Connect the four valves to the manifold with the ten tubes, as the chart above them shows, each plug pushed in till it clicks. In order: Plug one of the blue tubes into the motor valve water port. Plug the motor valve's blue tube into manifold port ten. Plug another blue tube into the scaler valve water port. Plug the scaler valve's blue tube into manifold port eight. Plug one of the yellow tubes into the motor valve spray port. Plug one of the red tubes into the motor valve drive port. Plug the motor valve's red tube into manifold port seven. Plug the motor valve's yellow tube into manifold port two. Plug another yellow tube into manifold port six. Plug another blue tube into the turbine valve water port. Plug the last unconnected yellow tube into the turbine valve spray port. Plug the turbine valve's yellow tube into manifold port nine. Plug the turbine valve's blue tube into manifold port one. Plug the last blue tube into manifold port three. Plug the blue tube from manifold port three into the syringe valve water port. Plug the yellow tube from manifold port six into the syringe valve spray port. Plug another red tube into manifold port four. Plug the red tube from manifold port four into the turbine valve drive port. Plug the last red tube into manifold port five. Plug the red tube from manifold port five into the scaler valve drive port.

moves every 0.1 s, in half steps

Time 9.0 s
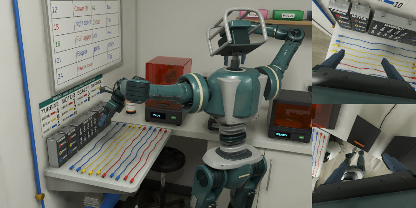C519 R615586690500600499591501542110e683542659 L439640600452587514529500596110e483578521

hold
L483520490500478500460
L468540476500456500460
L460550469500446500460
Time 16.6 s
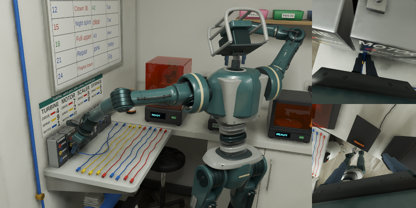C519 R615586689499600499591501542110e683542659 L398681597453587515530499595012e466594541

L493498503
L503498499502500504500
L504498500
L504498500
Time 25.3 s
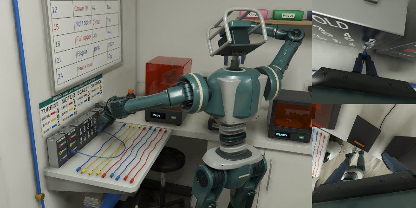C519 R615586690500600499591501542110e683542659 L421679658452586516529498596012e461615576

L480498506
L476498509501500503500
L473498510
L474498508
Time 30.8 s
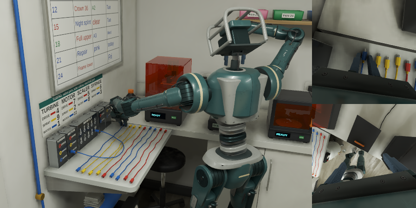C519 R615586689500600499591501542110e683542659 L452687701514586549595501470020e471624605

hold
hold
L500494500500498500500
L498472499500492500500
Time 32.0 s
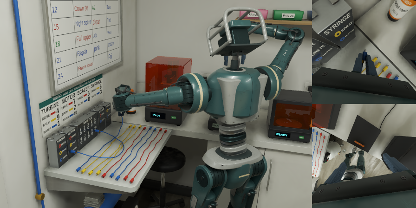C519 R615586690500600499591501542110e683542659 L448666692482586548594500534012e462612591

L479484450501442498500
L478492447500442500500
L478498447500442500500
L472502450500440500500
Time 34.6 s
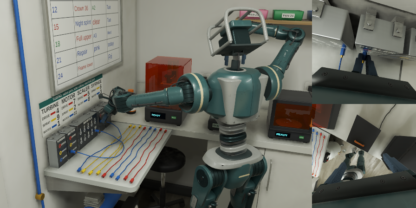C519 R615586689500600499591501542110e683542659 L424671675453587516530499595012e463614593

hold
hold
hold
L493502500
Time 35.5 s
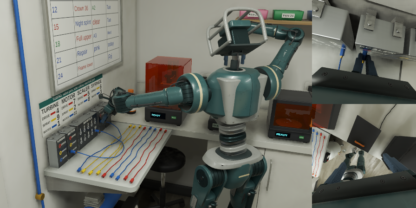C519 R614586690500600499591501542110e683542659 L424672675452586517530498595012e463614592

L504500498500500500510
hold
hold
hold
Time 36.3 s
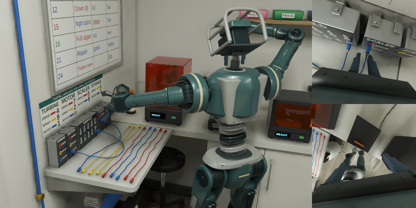C519 R615586690500600499591501542110e683542659 L429666669451586512521498598022e462612588

L507492392500450500500e488484439
L499500382500446500500e491486434
L494504379498444499500
L487504378498444499500
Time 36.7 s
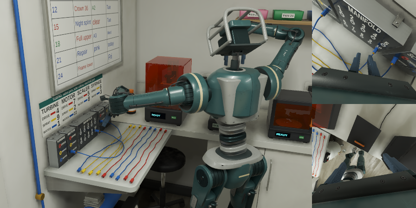C519 R615586689500600499591501542110e683542659 L429665645450586493483498598022e460609575

L482504379500442500500
L477504379500444500500
L475502382500444500500
L475502382500444500500
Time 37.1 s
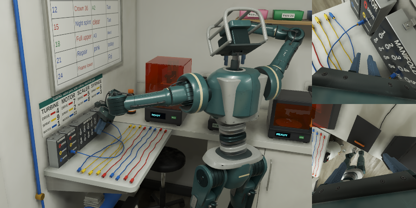C519 R615586689500600499591501542110e683542659 L424666622456587476449498586022e460606562

L475502382498444499500
L475504382498444499500
L474510384500444500500
L473518386500446500500
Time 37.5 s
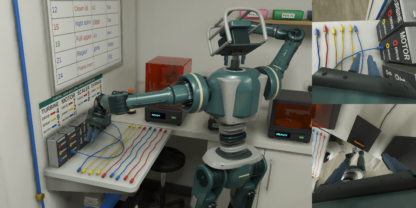C519 R615586689500600499591501542110e683542659 L419668597470587461419498558022e462601551

L473524390500448500500
L475532394500448500500
L481536407500456500500
L488536427500470500500
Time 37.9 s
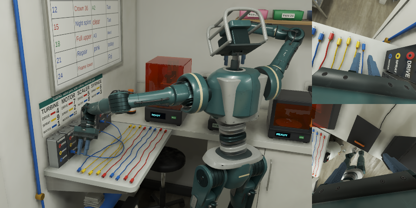C519 R615586689500600499591501542110e683542659 L414675573488587452403499523022e464598546

L494528452500484500500
L497516475500492500500
L498506492
hold
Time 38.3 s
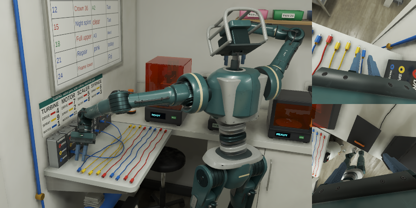C519 R615586689500600499591501542110e683542659 L413678568491587452401499517022e464598545

L502502501
hold
hold
L495522490500498500500
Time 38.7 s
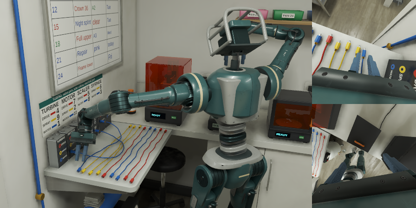C519 R615586689500600499591501542110e683542659 L413679569490587452401499517022e464598545

L491542480501494498500
L493546484
L495536492500498500500
L498526499
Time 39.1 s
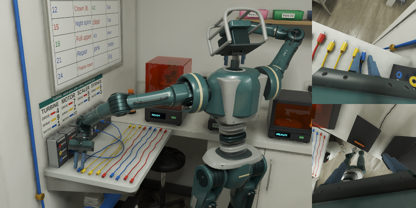C519 R615586689500600499591501542110e683542659 L412688566493587452401500514022e464601548

L500516500
L500508500
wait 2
L500502500
L500500500500500500478
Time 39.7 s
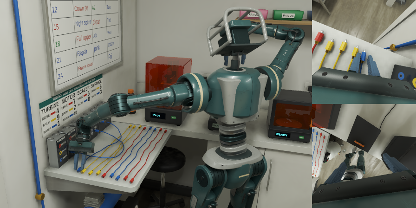C519 R615586690500600499591501542110e683542659 L412689566492587452401499514022e463602548

hold
hold
hold
L502494501
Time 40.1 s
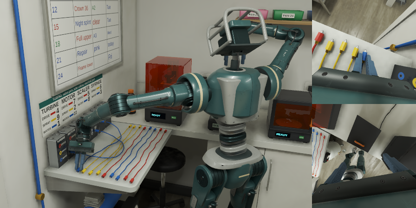C519 R615586690500600499591501542110e683542659 L412689566492587452401499514012e463602548

L501470503500506500500
L502440508500514500500
L505420522500530500500
L508410540500546500500
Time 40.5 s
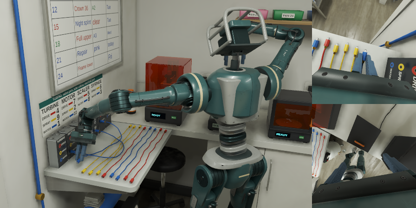C519 R615586689500600499591501542110e683542659 L412678568487587453403499525012e465596543

L512408549500556500500e515470464
L514410555498556499500e517480468
L516420563498556499500
L515434575500556500500
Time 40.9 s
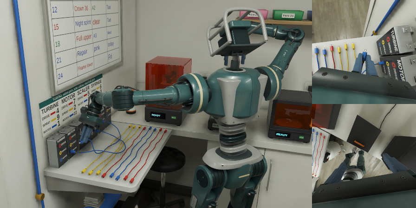C519 R615586689500600499591501542110e683543659 L416657582466587464425498567012e468591537

L519464589500556500500
L523492598500556500500
L524514603500556500500
L525526602500556500500
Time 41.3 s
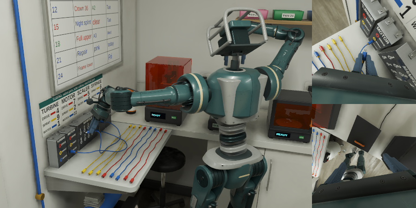C519 R615586690500600499591501542110e683542659 L420656602454586480458499591012e466594541

L522532600501556498500
L519536600501558498500
L511546598500558500500
L504554594502556501500
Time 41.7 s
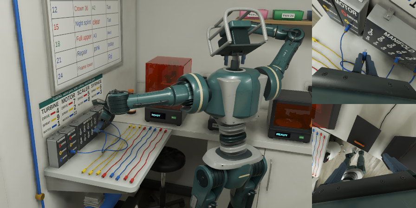C519 R615586689500600499591501542110e683542659 L424664623450586500499499600012e463600549

L498560585502554501500
L492566575500552500500
L483562548500534500500e495522532
L475554522502516501500e496514526
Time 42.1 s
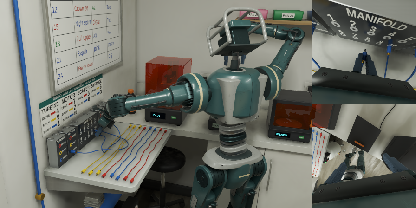C519 R615586690500600499591501542110e683542659 L421677637451586515529499596012e461606557

L477530507502504501500
L486512503
L493500500
hold
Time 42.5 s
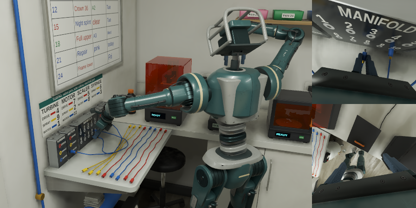C519 R615586690500600499591501542110e683542659 L419680637451586516530499595012e461607559

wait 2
L500500500
L497500501
L489500503
L481498507501500498500
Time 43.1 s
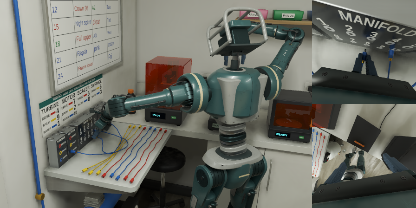C519 R615586689500600499591501542110e683542659 L417680638451586516530499595012e461607559

L479498508
L480500506
L481500505
L481500505
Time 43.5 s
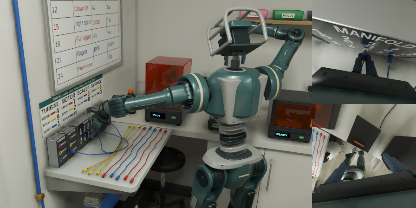C519 R615586689500600499591501542110e683542659 L414679639452586517530498595012e461608561

L478500505
L474500508
L475500506
hold
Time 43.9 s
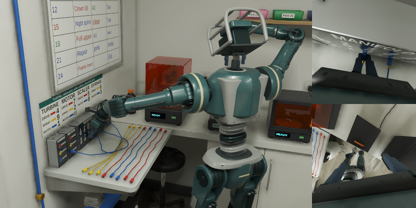C519 R615586689500600499591501542110e683542659 L412679639453587516530498595012e461609563

hold
L493500500
L501500498
L504500498
hold
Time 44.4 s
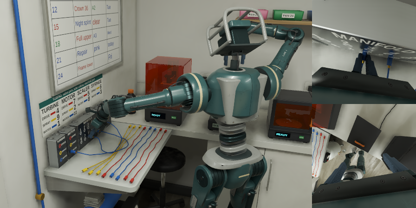C519 R614586690500600499591501542110e683542659 L412679639452586517530498595012e461609562

hold
hold
L504500498498498499510
hold
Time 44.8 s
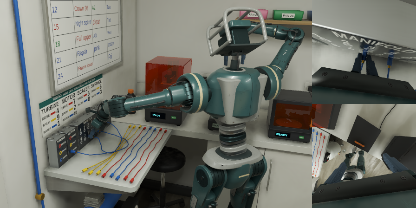C519 R615586690500600499591501542110e683542659 L413680639452586516529498596019e461609562

hold
hold
L503496499
L516478493500498500500
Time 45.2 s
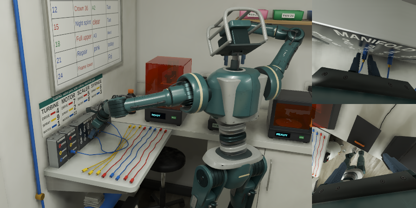C519 R615586690500600499591501542110e683542659 L413679639452586516529499596022e461609562

L532458482500494500500
L535454453500476500500
L532458424500458500500
L525468405500450500500
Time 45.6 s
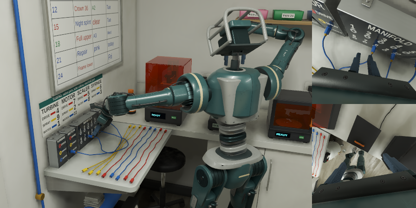C519 R615586690500600499591501542110e683542659 L420670627450586506509498600022e462603554

L518476396500448500500
L509486393500446500500
L504492393498446499500
L499496390498446499500
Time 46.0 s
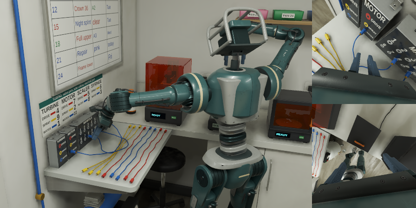C519 R615586689500600499591501542110e683542659 L422667605452587487470498596022e465596544

L500500392500448500500
L500508392500448500500
L503514394498448499500
L508528402498448499500
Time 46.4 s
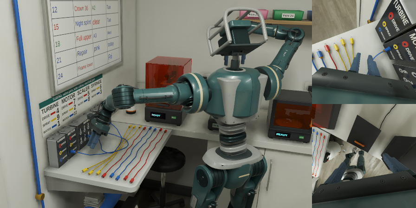C519 R615586689500600499591501542110e683542659 L423669582461587470437498578022e469589536

L511542408500450500500e509494485
L500544427500462500500
L487536448500478500500
L490524470500490500500
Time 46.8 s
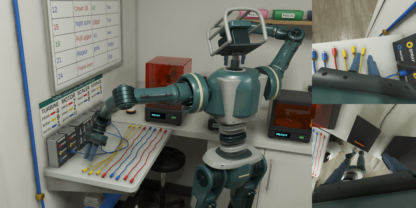C519 R615586689500600499591501542110e683542659 L422677569469587462421498561022e470589534

L494512487
L497504498
hold
L500500500
hold
L498502499
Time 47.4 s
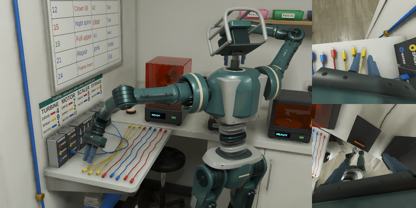C519 R615586689500600499591501542110e683542659 L421679568469587461420498560022e470589535

L492520490
L487538483498500499500
L488544486
L494538494
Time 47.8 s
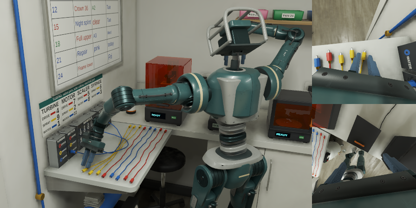C519 R615586689500600499591501542110e683542659 L419685565470587461420499560022e468591537

L499526497
L501514498
L500506500
hold
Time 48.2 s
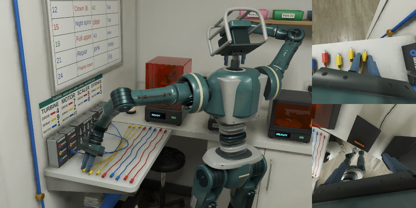C519 R615586689500600499591501542110e683542659 L419689565469587461420499560022e468592538

hold
hold
L499500502500500500478
hold
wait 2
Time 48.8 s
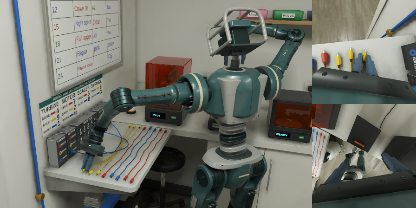C519 R615586690500600499591501542110e683542659 L419689565469587461420499560012e468592538

hold
hold
L500496500500502500500
L500474500500506500500
L501450503500512500500
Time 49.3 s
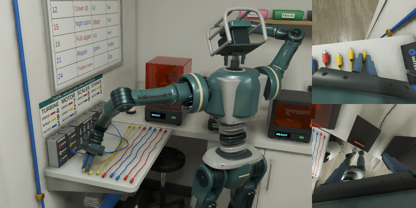C519 R615586690500600499591501542110e683542659 L419687565469587461421499561012e468591537

L499438509500528500500
L497438517500544500500
L494442522500552500500
L491446527500554500500
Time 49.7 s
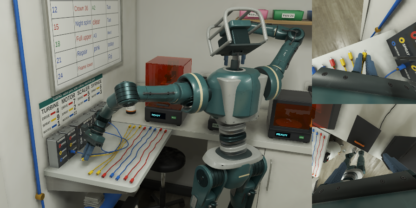C519 R615586689500600499591501542110e683542659 L418673568458586472441499581012e473583530

L490454536501552498500
L486460546501552498500e516490482
L482476552500552500500
L480488556500554500500
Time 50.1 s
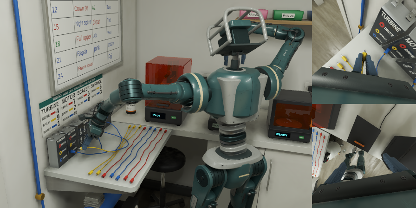C519 R615586689500600499591501542110e683542659 L416665576452587487472499596012e477580527

L478498559500554500500
L478502559500552500500
L479512555500552500500
L479520550502550501500
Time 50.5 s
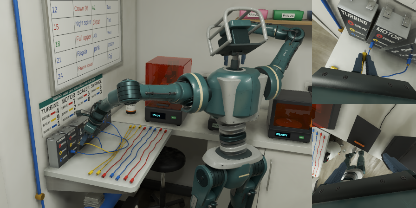C519 R615586690500600499591501542110e683542659 L412665588450586506511499599012e475582529

L475530534502532501500
L475538518500514500500
L479528508
L486510503
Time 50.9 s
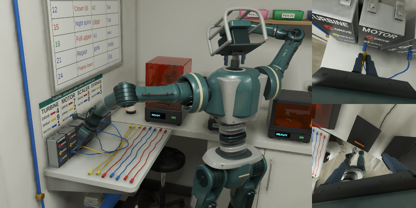C519 R615586690500600499591501542110e683542659 L407672594452586516530499595012e471586533

L495500501
hold
hold
hold
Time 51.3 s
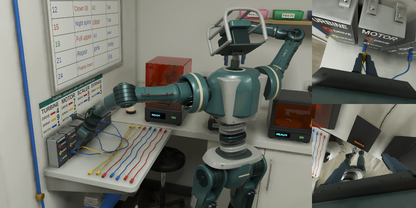C519 R615586690500600499591501542110e683542659 L405672595452586516530499595012e471586534

L487498502
L478498505
L477498507
L480500506
